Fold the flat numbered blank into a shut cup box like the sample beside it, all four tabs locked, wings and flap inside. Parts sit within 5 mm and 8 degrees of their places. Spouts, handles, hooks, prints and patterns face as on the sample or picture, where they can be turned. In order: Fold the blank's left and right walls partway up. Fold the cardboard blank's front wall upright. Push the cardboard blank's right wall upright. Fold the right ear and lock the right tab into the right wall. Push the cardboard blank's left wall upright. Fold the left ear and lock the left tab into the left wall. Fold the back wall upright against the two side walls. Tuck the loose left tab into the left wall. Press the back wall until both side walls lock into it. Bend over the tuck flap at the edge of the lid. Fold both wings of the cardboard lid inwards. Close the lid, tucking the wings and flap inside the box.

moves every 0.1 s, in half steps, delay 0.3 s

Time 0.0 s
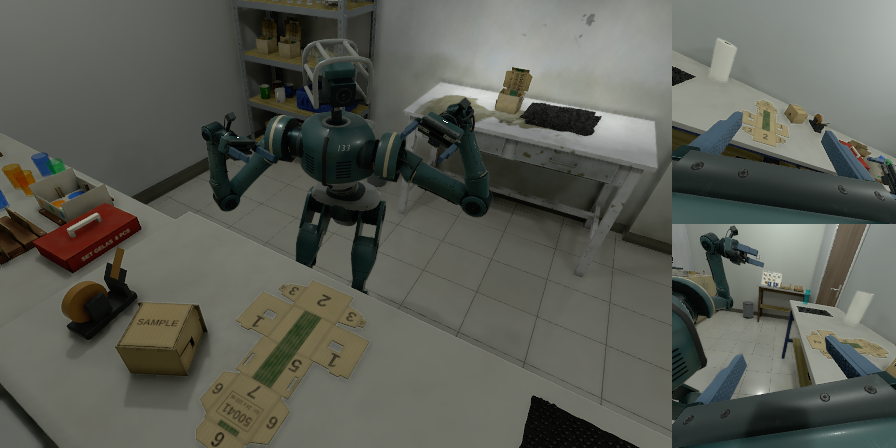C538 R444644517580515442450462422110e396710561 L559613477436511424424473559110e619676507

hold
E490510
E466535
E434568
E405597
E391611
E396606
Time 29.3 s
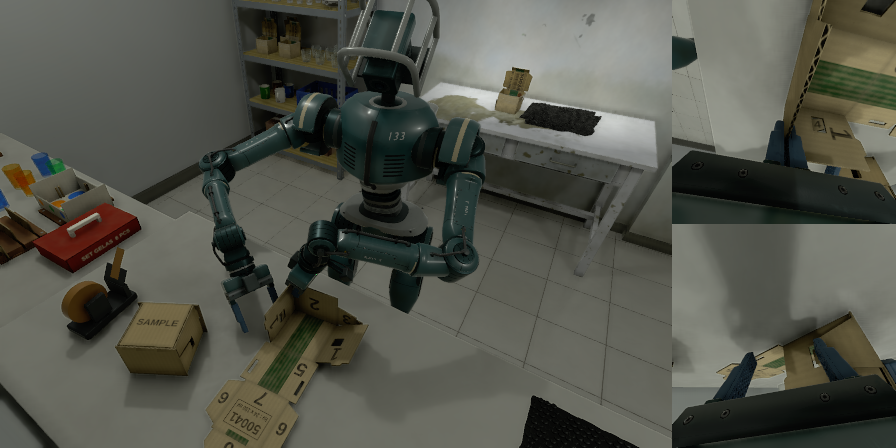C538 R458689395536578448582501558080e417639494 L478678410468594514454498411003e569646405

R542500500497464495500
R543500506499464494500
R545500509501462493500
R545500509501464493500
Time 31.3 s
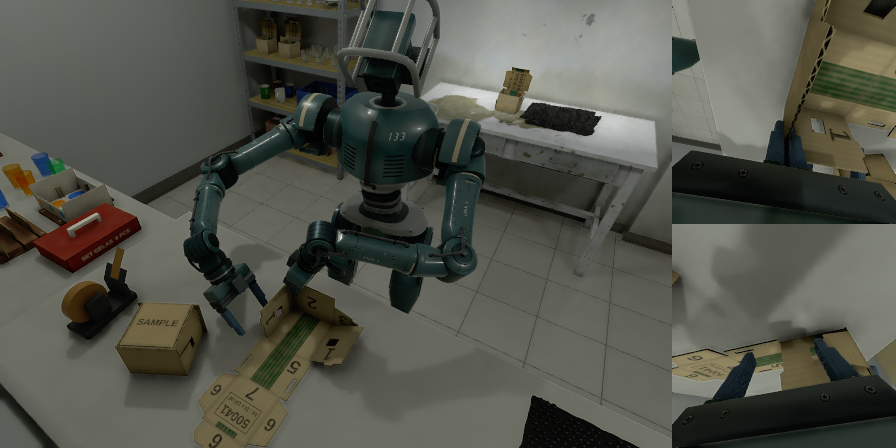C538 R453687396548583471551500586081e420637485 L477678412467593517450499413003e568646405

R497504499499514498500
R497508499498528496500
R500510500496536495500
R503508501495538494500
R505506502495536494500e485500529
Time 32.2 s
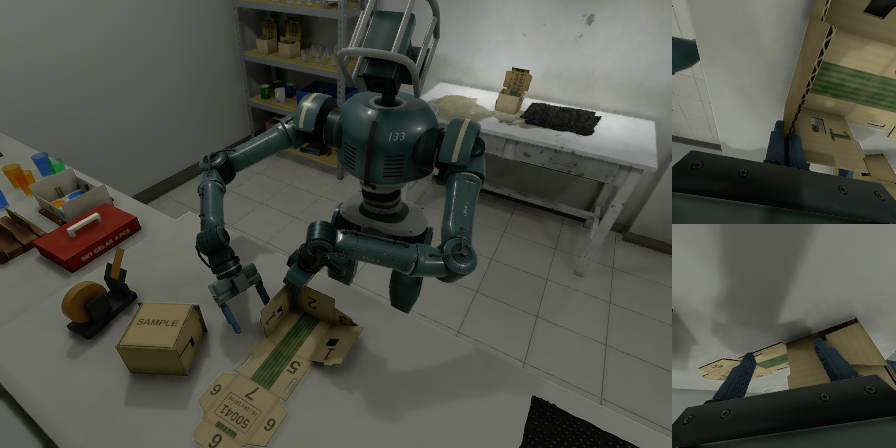C538 R454688396540580455575500567081e417638493 L477678412467593517450499413003e568646405

hold
hold
hold
R505500497500496500500
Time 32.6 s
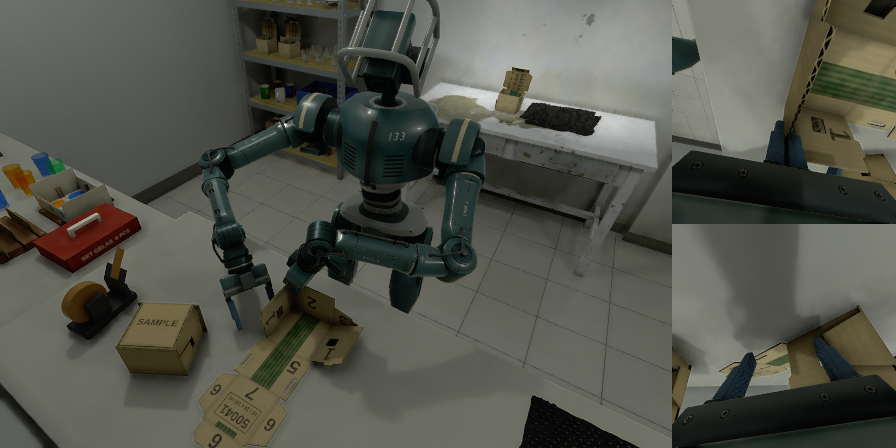C538 R455689396530577443588500547081e415638497 L477678412467593517450499413003e568646405

R512500497500492500500
R520500490500484500500
R525500488500476500500
R527500487502468499500
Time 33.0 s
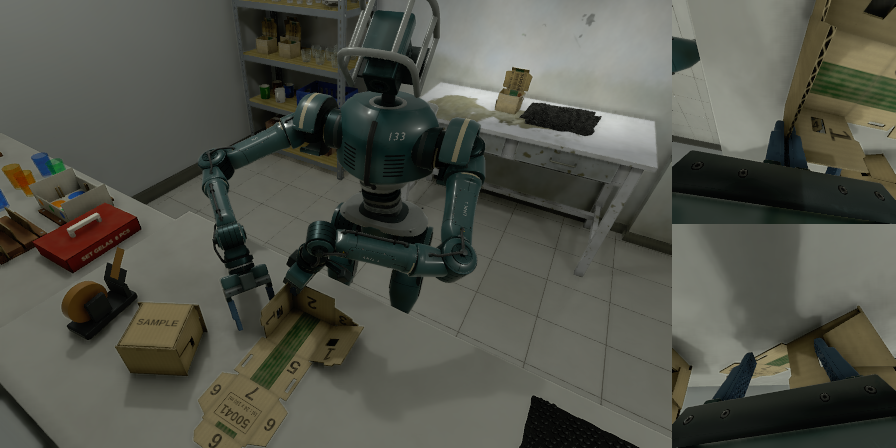C538 R455689396530577444588501548081e415638497 L477678412467593517450499413003e568646405

R530500488501464497500
R531500491499462498500
R530500494499462498500e518504469
R530500497501462497500e521504465
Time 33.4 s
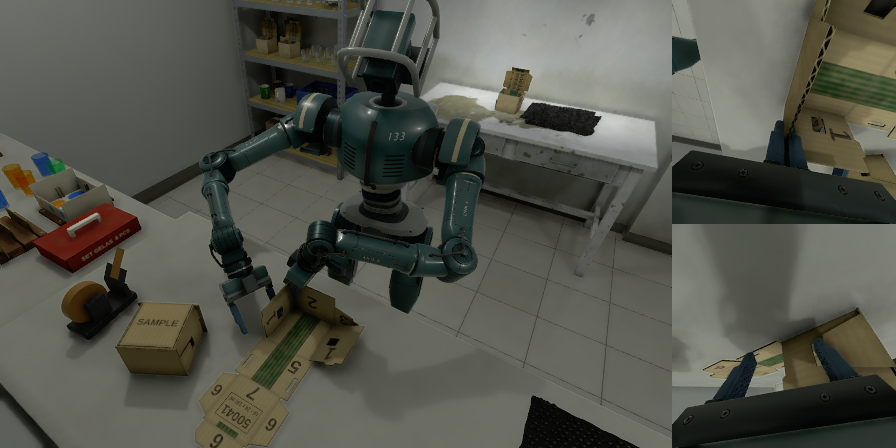C538 R458689394538578450579501561080e417639493 L477678412467593517451499413003e568646405

R529500499501462497500e522504467
R528500502500464496500e521504470
R525500506500470496500
R521500507501482497500
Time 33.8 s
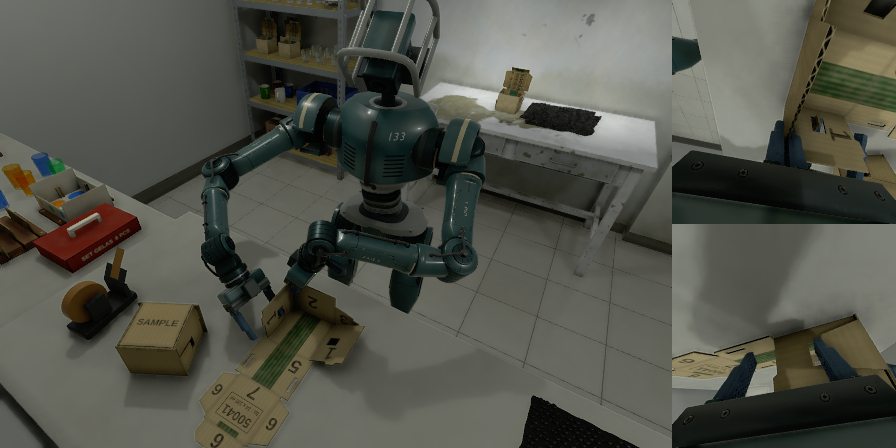C538 R462689393550578462559501581080e421640487 L477678412467593517450499413003e568646405

hold
R514502506503496496500
R514502506
hold
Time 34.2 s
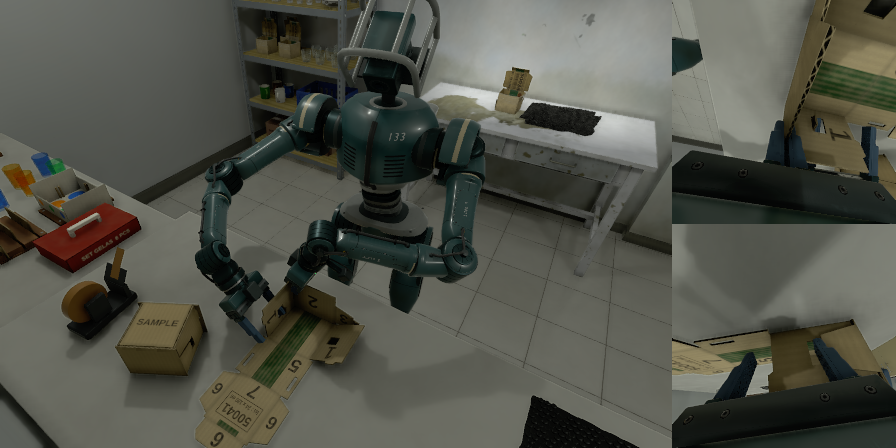C538 R464689392557577472543502590079e424640482 L478678412468593518450499413003e568646405

hold
R519502511503492496500
R519502511503490496500
R503502501505500496500
R484502490505514496500
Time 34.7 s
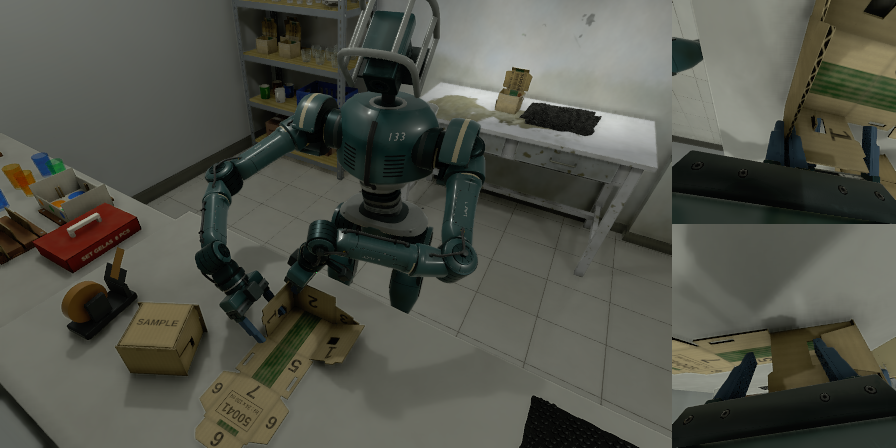C538 R464689392557578472542502591079e424640482 L478678413468593518450499413003e568646405

R468498498505516502500
R458492509506512508500
R455490517507508510500
R460492517507506510500
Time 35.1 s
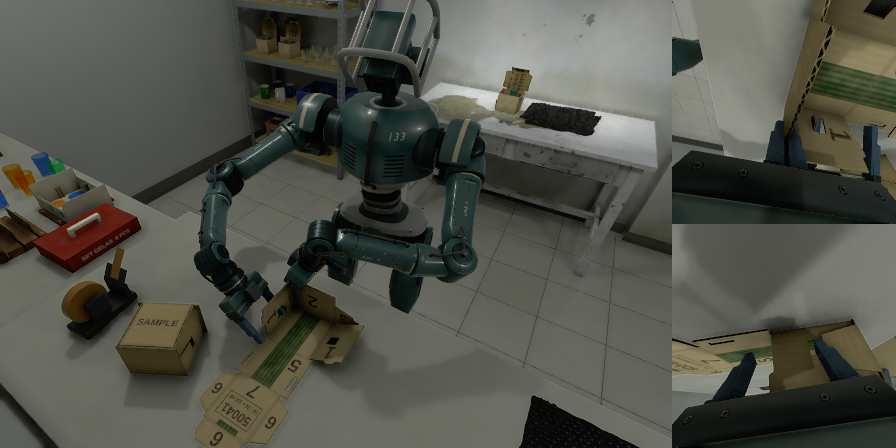C538 R463689392557577472543501590081e424640481 L477678412468593518450499413003e568646405

R475496512505504506500
R493500504502502504500
R497502499
hold
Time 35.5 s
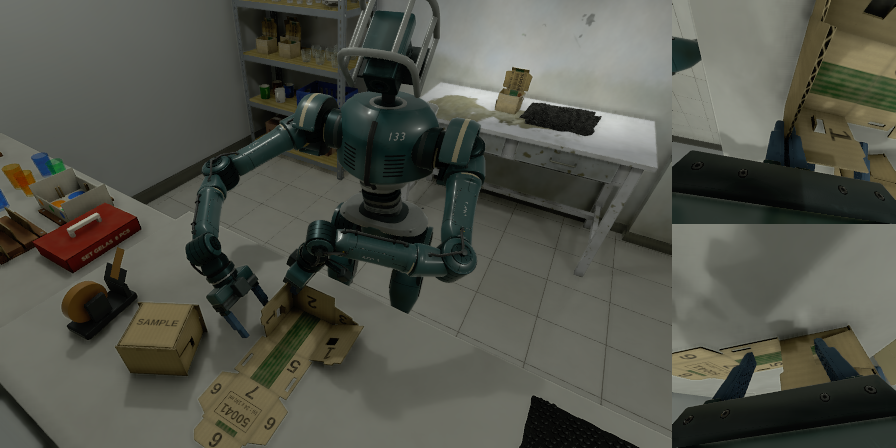C538 R455687395549582472550500587081e421637485 L477678412468593517450499413003e568646405

R499500498
hold
L498506501503500501516
hold
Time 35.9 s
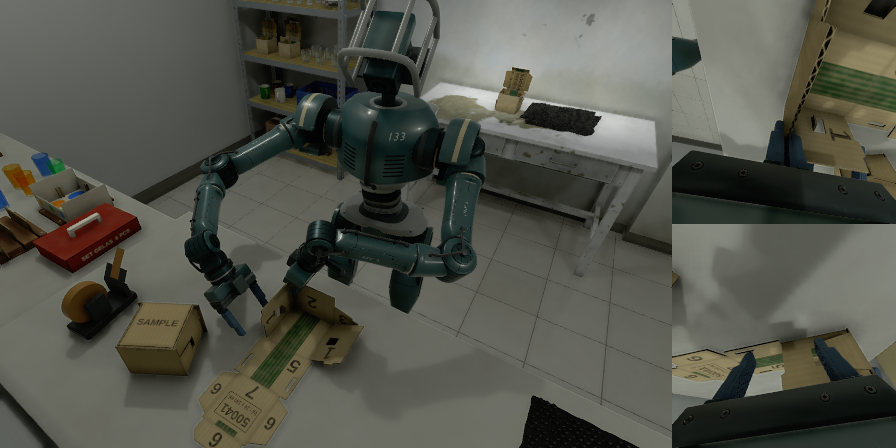C538 R454687396548583472551500586081e421637485 L477678412468593517450499413003e568646405

hold
hold
R501494502500500500460 L504494498501502502540
R504468507501500502460 L524472481501504502540
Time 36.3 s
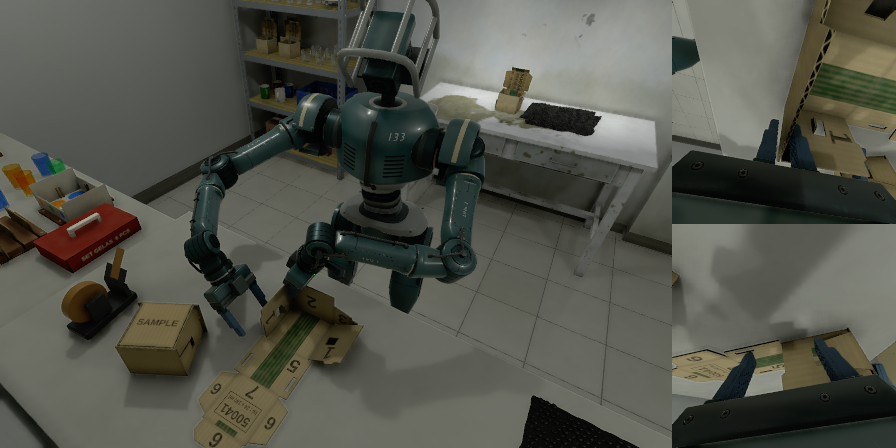C538 R453687395548583472551500586081e421637485 L477679412467593518450500413019e568647405

R511438517502500504460e485464510 L548450466500506504540
R527428524504500507460e484454508 L564450453499508507540
R545436529506500508461 L573464444499512507536
R559452529507500510500 L575478439499514507500
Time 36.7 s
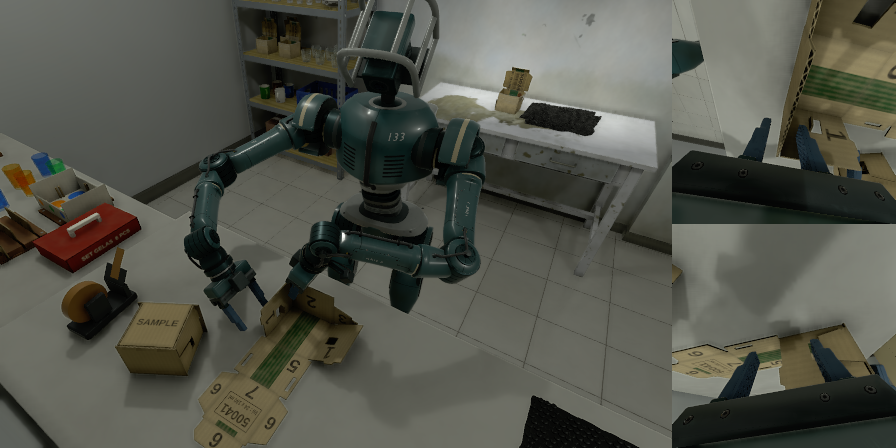C538 R454683396547584472551500586067e420635486 L480675410467592519449499414041e570646405

R568462525507500510500 L575488439499514507500e573488494
R578470518507498510500 L578498440499512507500
R581476512507498510500 L579504439500512509500
R582484504506500508500 L578516440500512509500
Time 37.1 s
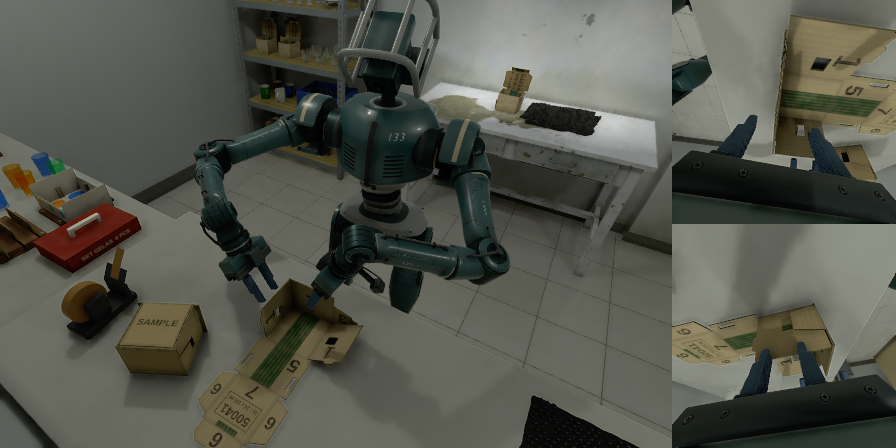C538 R464670402541588475551500586031e417627487 L496668398463590521441495419077e584643401

R584492499505500506500 L576524441499512507500
R584498490503500505500 L569540446498510505500
R580504486503500505500 L560554455498508505500
R563514483e538492459 L539560470
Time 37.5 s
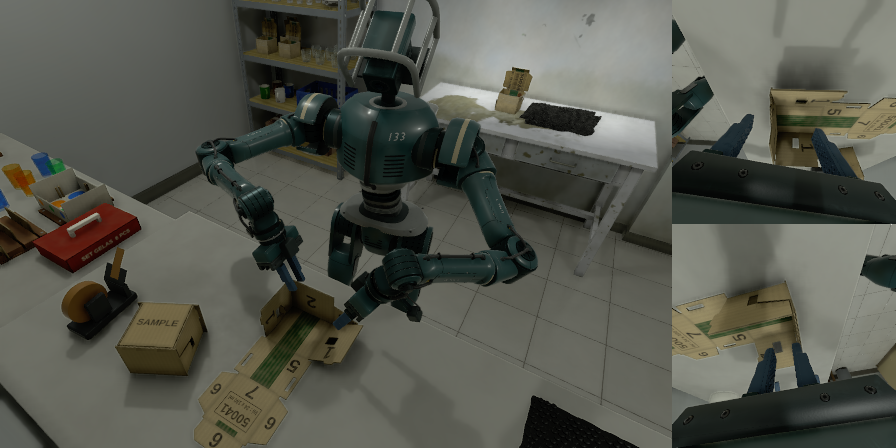C538 R484665404535592480551500586024e424622477 L514671383459588525434490426081e601643403

R545518483e532500469 L518554487
R522512489 L505534497
hold
L500500500500500500500
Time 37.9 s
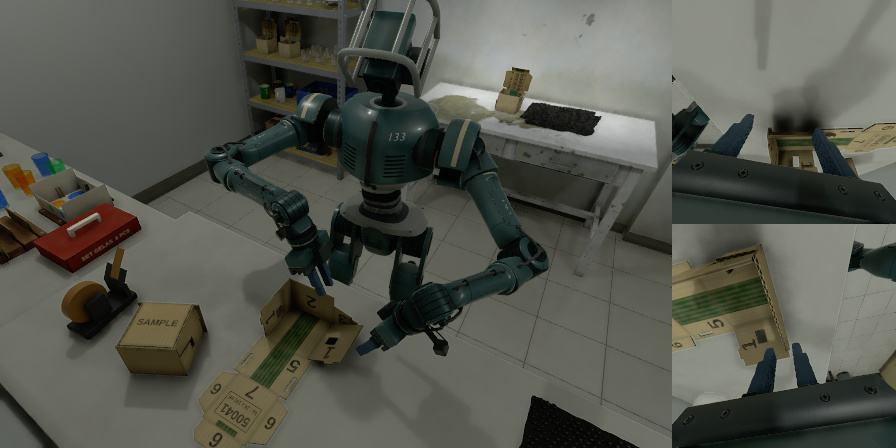C538 R497667401532593481551500586024e430621469 L523681376458587526432488428081e607646405

hold
hold
R500502500
hold
R500500500
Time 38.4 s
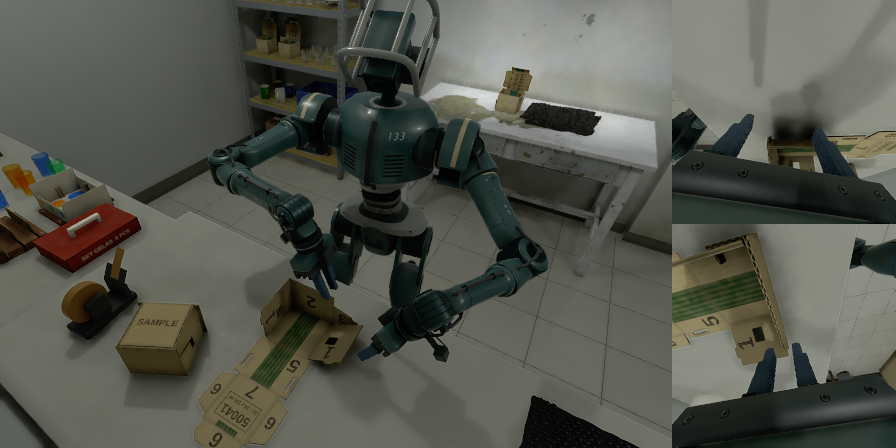C538 R499668400533593481551500586024e433622467 L524684376458587526432488428081e607647406

L498500501
L499500503
hold
hold
hold
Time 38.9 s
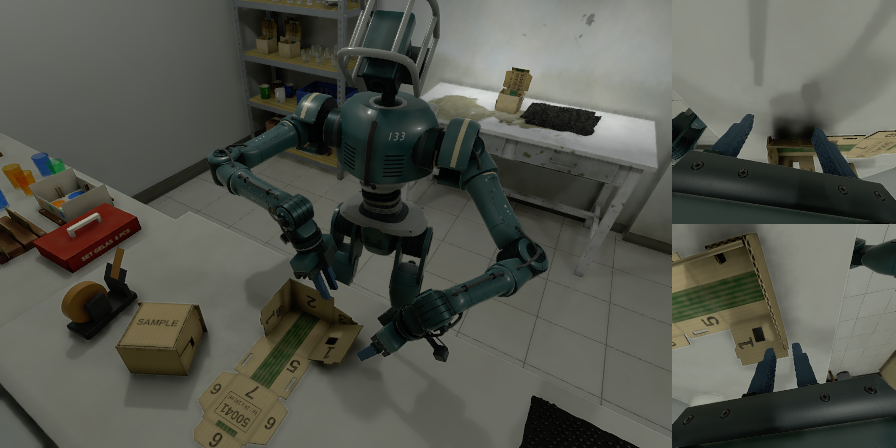C538 R499668400533593481551500586024e432622467 L524684376458587526432488428081e607647406

R497524499501498502492
R496550500
R496562500
R497556499
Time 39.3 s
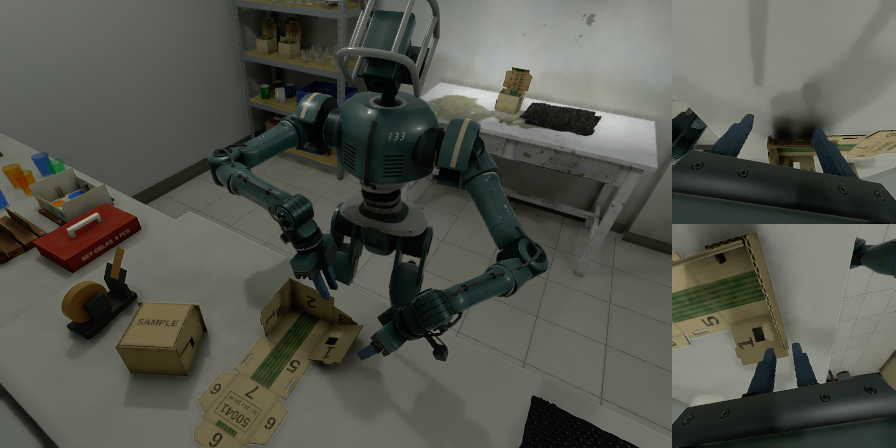C538 R499668400533593481551500586024e432622467 L524684377458587526432488428081e607647406

R500534500
hold
hold
R500500500500500500484
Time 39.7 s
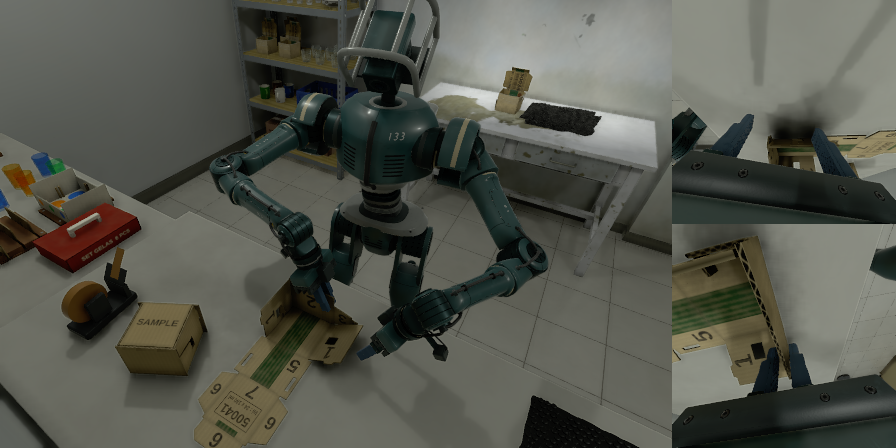C538 R498680400532593482550500587016e433627467 L524684377458587526432488428081e607647406

hold
hold
hold
hold
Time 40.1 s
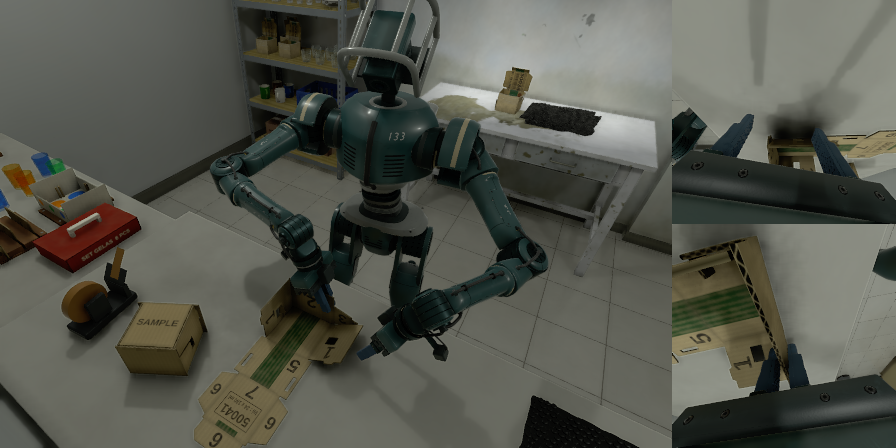C538 R498681400532593482550500587008e433628468 L524684377458587526432488428081e607647406

hold
L484514503
L468520507499498503500
L453494518
L445460529
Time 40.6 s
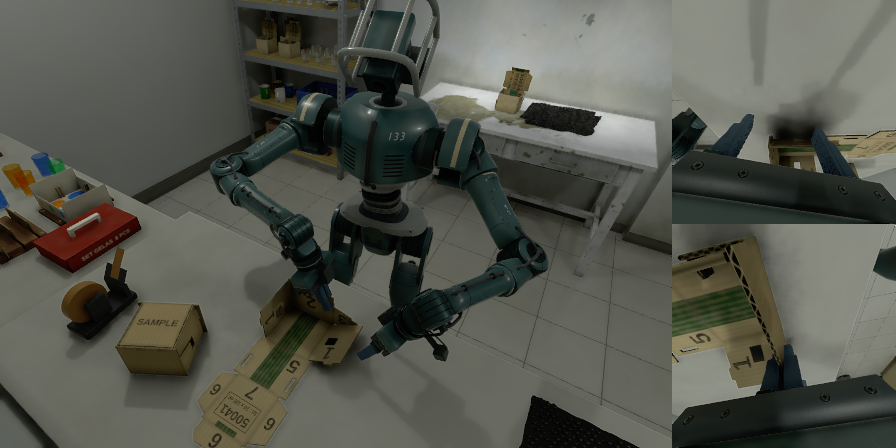C538 R498681400532593481550500587003e433628468 L524684377458587526432488428081e607647406

L444452532
L448466530
L451492528
L455516526
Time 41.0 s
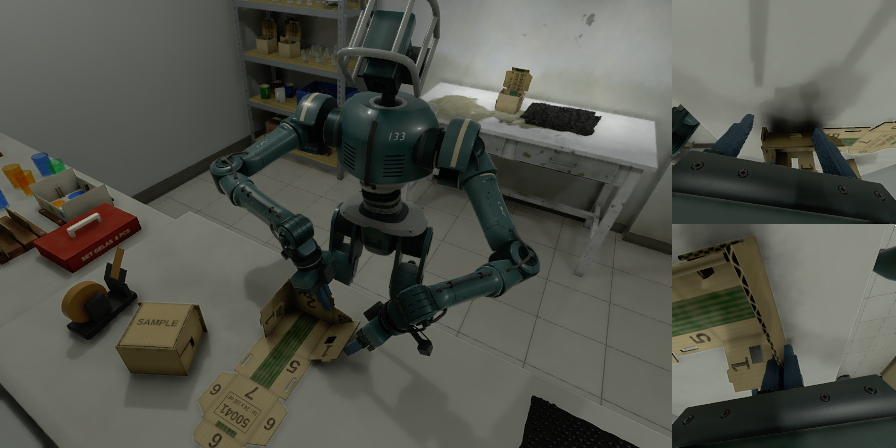C538 R498681400532593481550500587003e433628468 L515682380457587525432487427081e602648405

L465530519
L477530511
L481520494
L482510477
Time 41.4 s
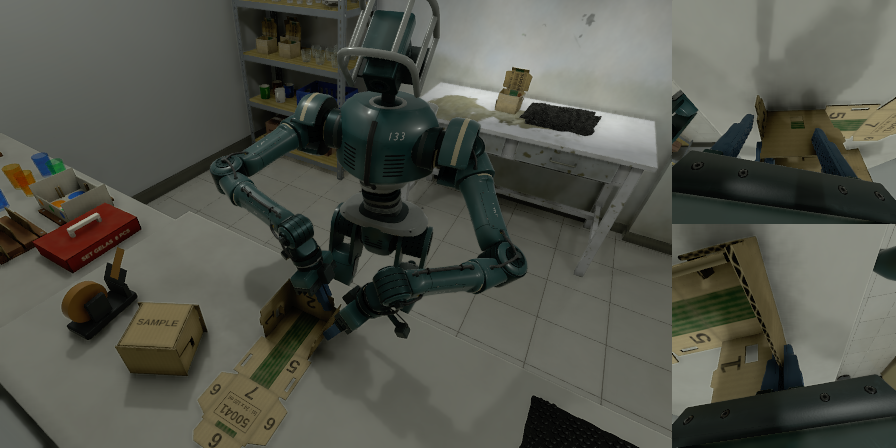C538 R498681400532593481550500587003e433628468 L504679386457587525432487427081e594648404

L477506467503498501500
L476504465504494503500
L478506464510486502500
L482510467514476502500
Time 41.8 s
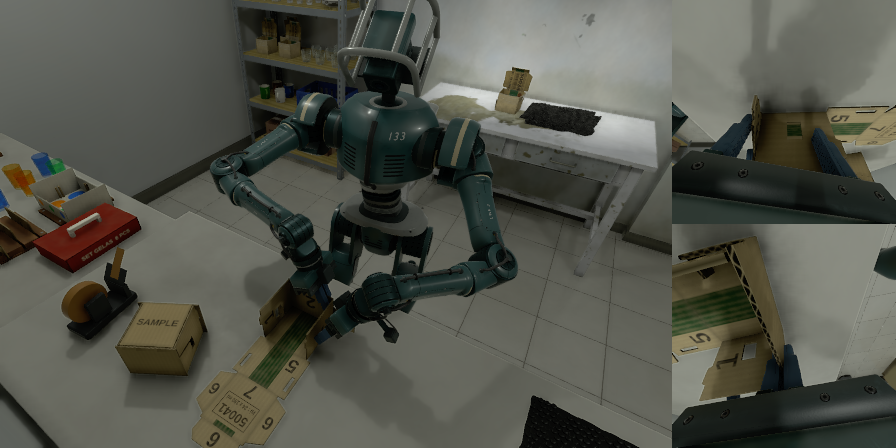C538 R498681400531593481551501586003e433628468 L499684385457587525432488427081e588649404

L482510473516470501500e484500499
L482510482516470501500e491500500
L488508484513466505500
L496506482508462507500
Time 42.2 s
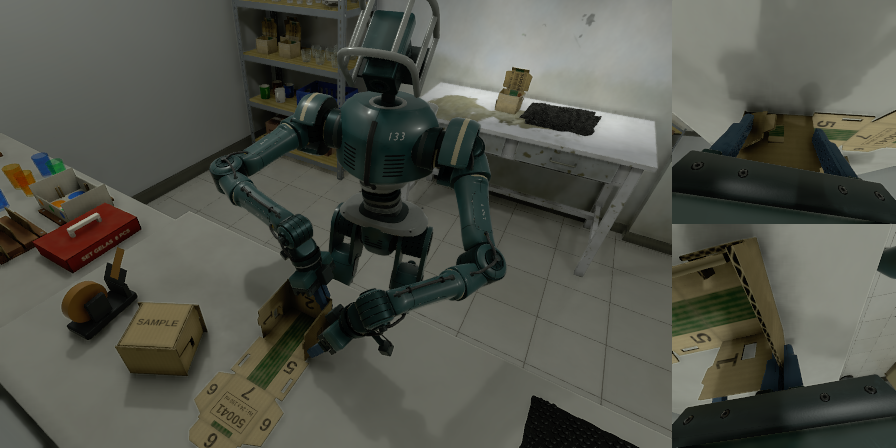C538 R497681399530593480551501586003e433628468 L495685379453584528441495419082e583649404

L502504481504460507500
L504500480502460508500
L504500485501462506500
L503500488501460506500
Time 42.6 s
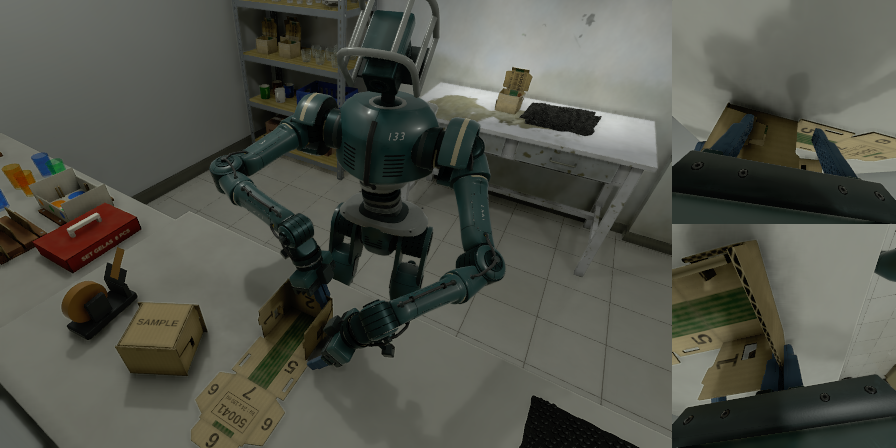C538 R497681400530594481551501586003e433628467 L494687375446581524459501409081e585651405

L499500494501460506500
L496500500500464504500
L496498502499478503500
hold
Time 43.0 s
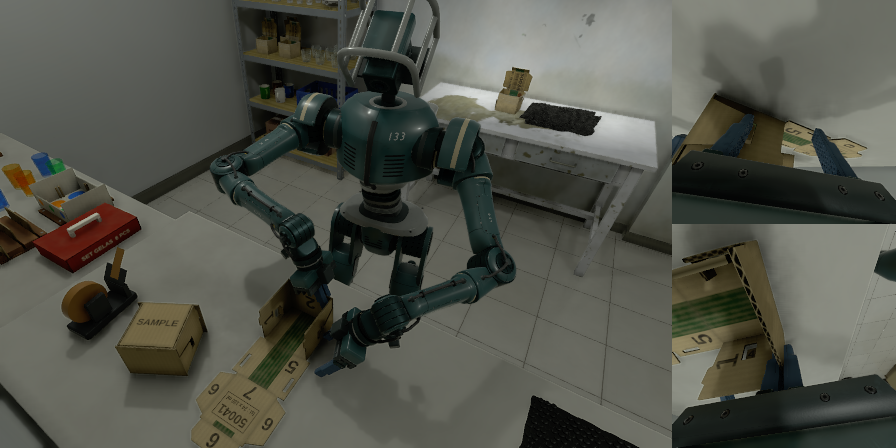C538 R497681400530594481551501586003e433628467 L495687372438578509486500401081e593654406

L500500500501498502500
L500500500
hold
hold
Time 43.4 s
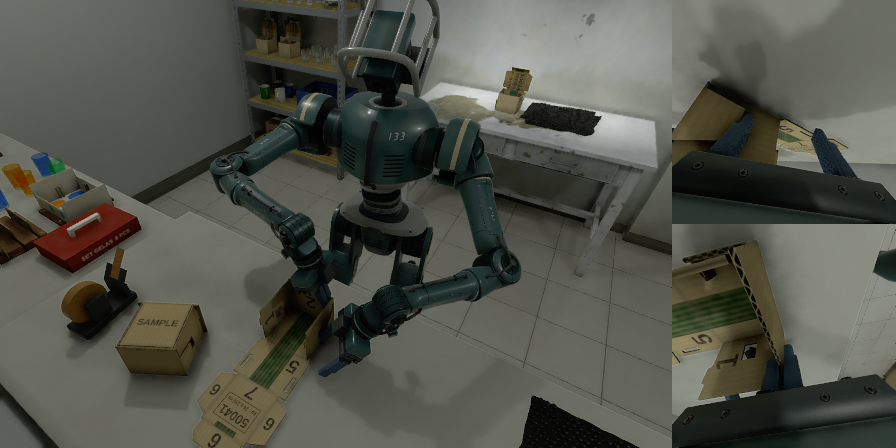C538 R498680400530593481550501586003e433628467 L495687372436577498502500400081e596655408

L495500504500502500500
L489500510500506500500
L483500515500516500500
L476500519501526502500
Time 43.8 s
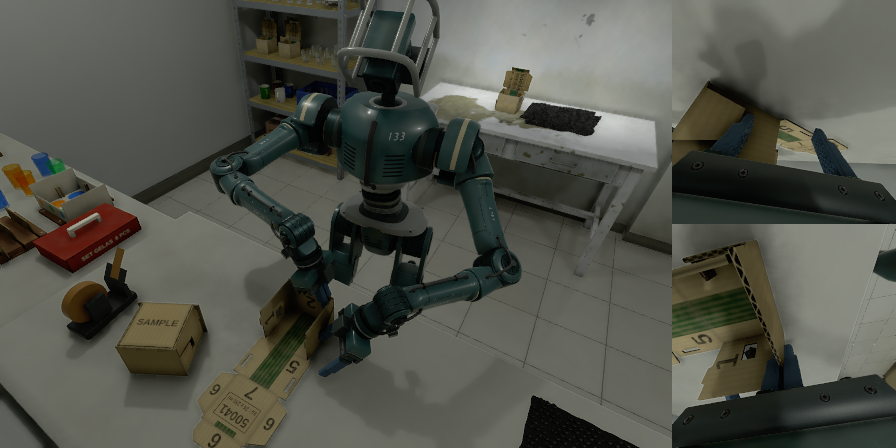C538 R498680400530593481550501586003e433628467 L495687372436577498503500400081e596656408

L472500520501532502500
L474500519500536500500
L481498520500538500500
L485498523503538501500
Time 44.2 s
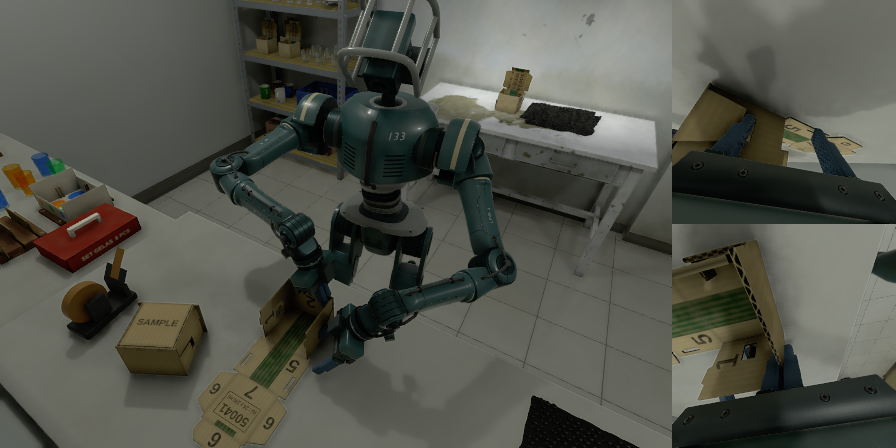C538 R498681400530594482550501586003e433628467 L492687374436577507489500401080e593655407

L486500527503540501500
R501502493 L489500528503540501500
R500502491497500495500 L493500530503540501500
L494500529503538501500
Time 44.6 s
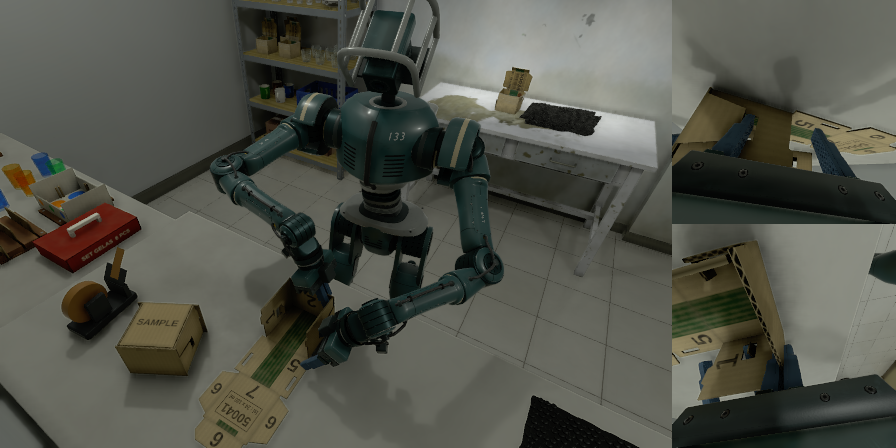C538 R498680401530594483550500587002e433628467 L489687376440577523463499407080e585653406

L497500526504526498500
L497500517504510498500
L498502496504494498500
L501502475502484499500
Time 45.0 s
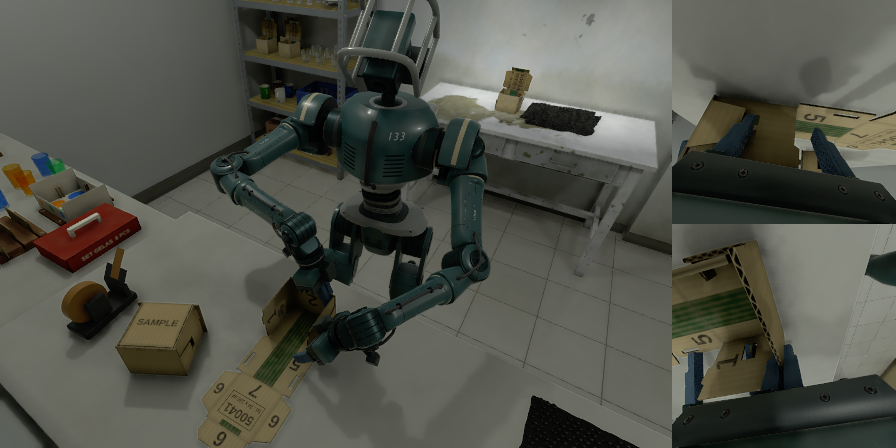C538 R499680402531594483549500587002e433628467 L487687379448577537441498419079e576650405

L515498466499484494500
L531494467495490489500
L538490473492492488500e526480485
L535490476493494490500
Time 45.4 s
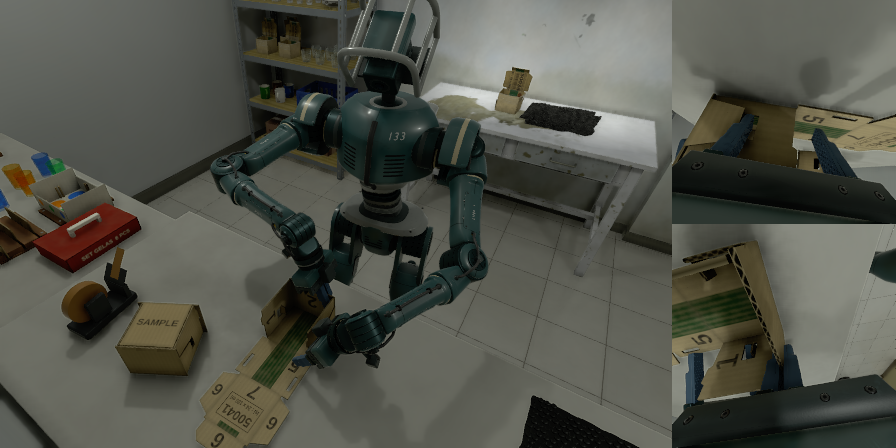C538 R498680400531593482550501587003e433628467 L487687376446577535445500416081e575649405

L523494484496496493500
hold
hold
hold
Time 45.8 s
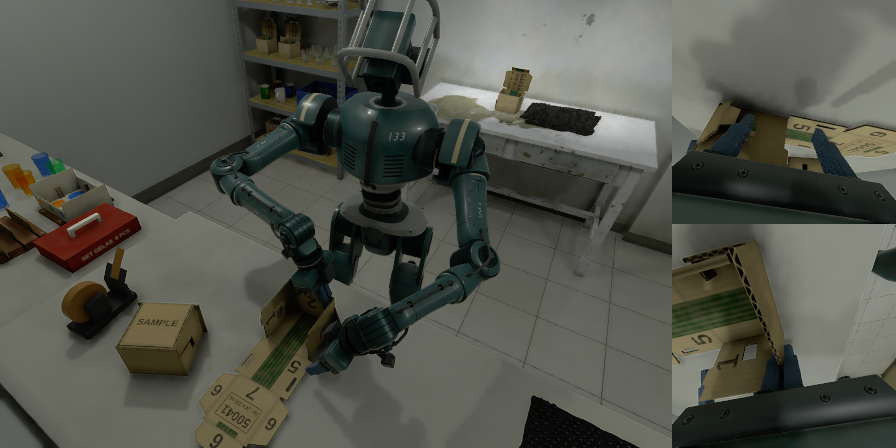C538 R498680400531593481550501587003e433628467 L495685371451582528450500413081e580646403

L524498481499498498500
L549498472500498496500
R500504500 L553500499502498499500
L536504533502498504500
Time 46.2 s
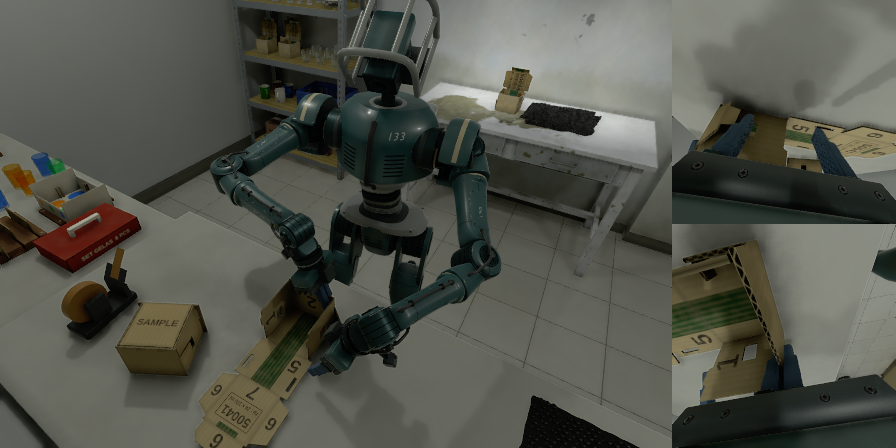C538 R498680400531593481550501587003e433628467 L497685370452583527451500413081e581645402

L505506533503488505500
L475504517504478507500
L466504503504472507500
L472504498504468507500
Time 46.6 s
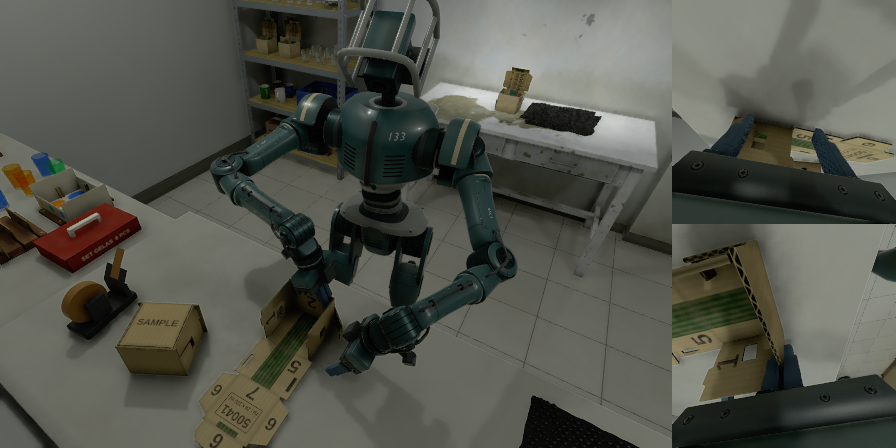C538 R498680400531593481550501587003e433628467 L505685372451583527453500412081e589647403

L479502499501466506500
L485502501501468506500
L487502500500474504500
L488502499501480502500
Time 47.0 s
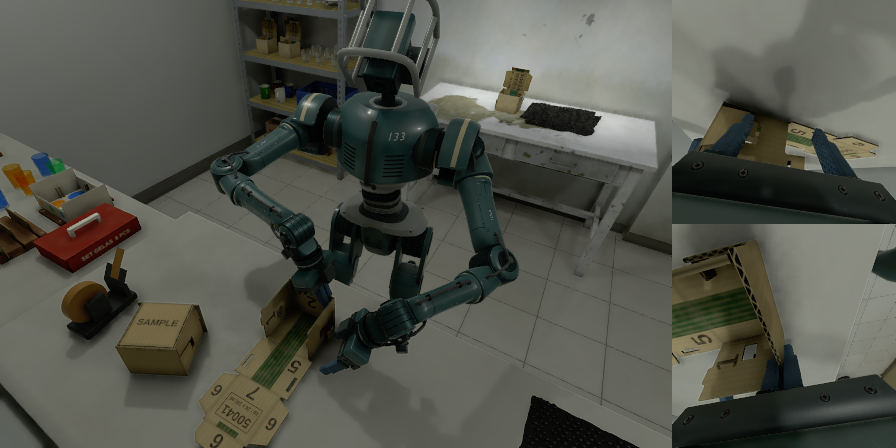C538 R498680400531593482550501587003e433628467 L499686373442579517473501404081e592651405

L486500503
L484502508500502500500
L479502512500516500500
L478502515500528500500
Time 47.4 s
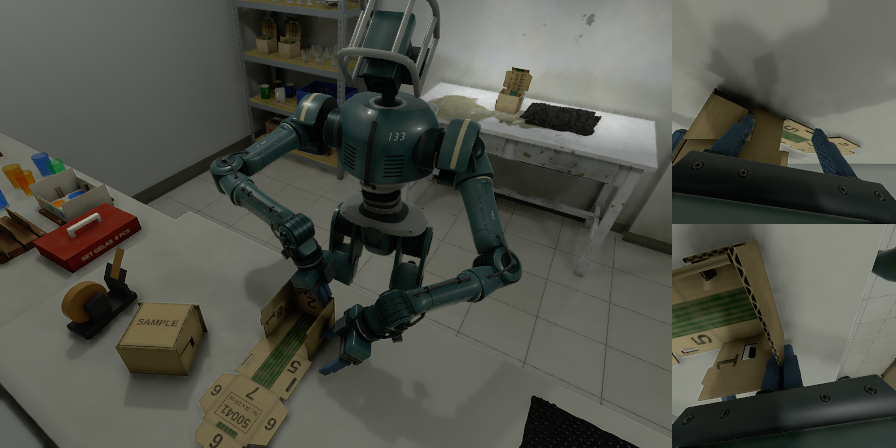C538 R498680400531593482550501587003e433628467 L496686372438578506490500400081e595654406

L479500517500534500500
L482500518503538501500
L484500521503538501500
L485500523503538501500
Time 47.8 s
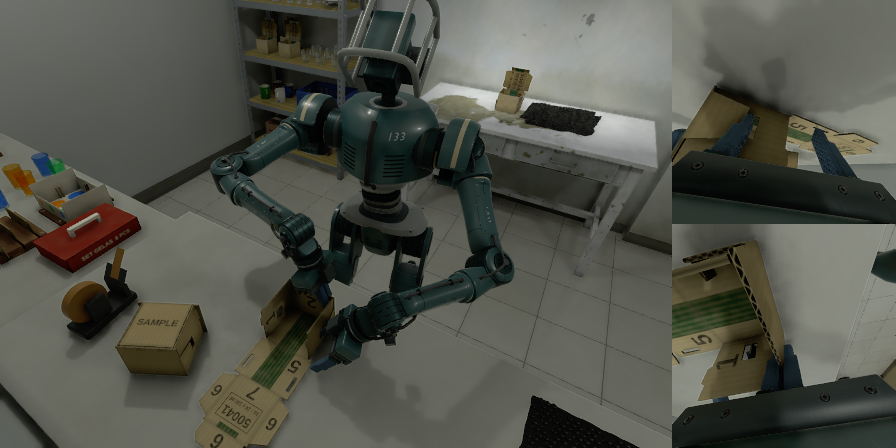C538 R498680400531593482549500587002e433628467 L492686374439578514477500403080e591653406

L487500524502536499500
L492500524502530499500
L496500520504518500500
L499502516504508500500
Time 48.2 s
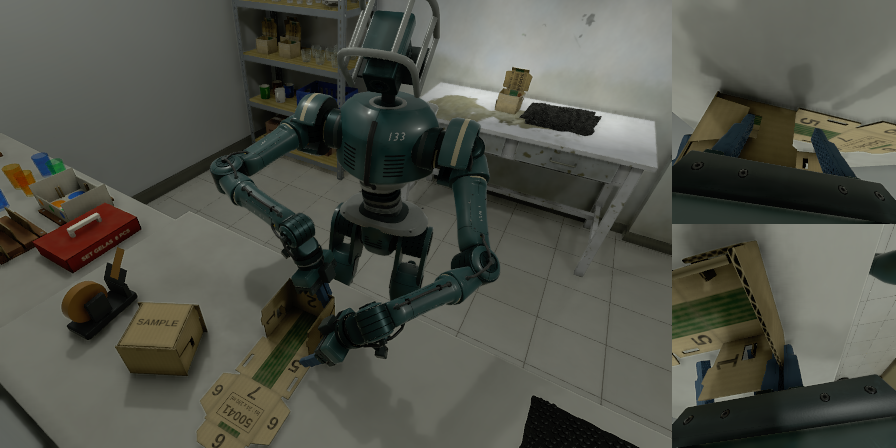C538 R498680401531594483549500587003e433628467 L489686377445578530452500412080e582651405

hold
hold
L495504513504500500500
L492506515505496502500
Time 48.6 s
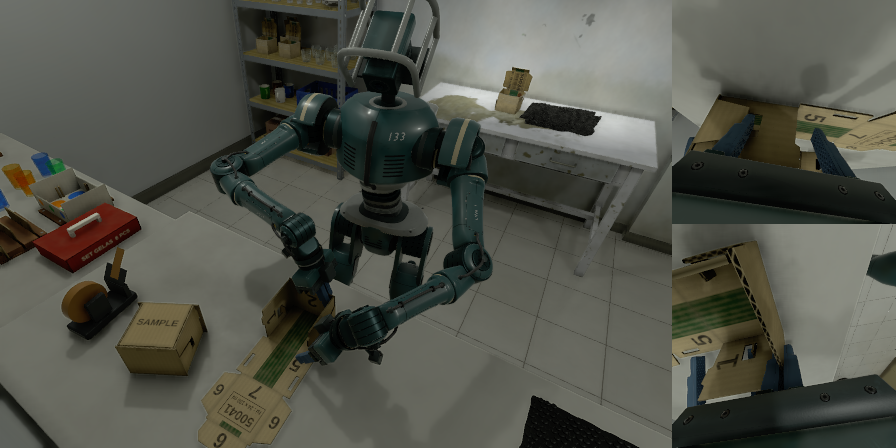C538 R498680401531594483549500587003e433628467 L489686378448578535444499417079e577649405

L487506515506492504500
L486508516506492504500e508508503
L486508518
hold
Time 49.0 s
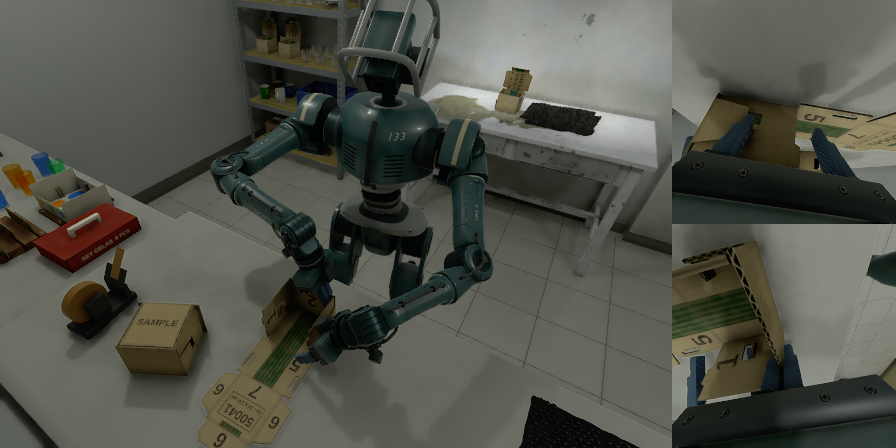C538 R498681401530594483549500587003e433628467 L488686378446577534447499415080e578650405

hold
L496504497502498499500
L505502478501496497500
L517498472497494495500
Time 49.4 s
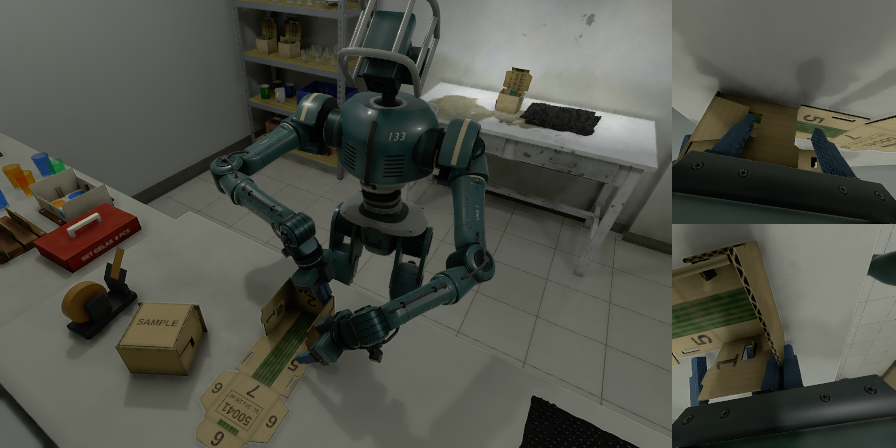C538 R498681401530594483549500587002e433628467 L488686379445576534448500414080e579650405

L528494475496494491500
L538490473492496488500
L543490470490498485500
L530492479494500487500
